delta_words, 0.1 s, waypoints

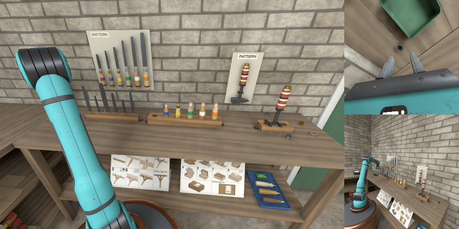R -731 425 915, 1 100 0, -59 0 -81, 42. Camera 507, -1 49 87, 100 1 0

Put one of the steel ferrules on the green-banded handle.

R down 24 tipaway 0
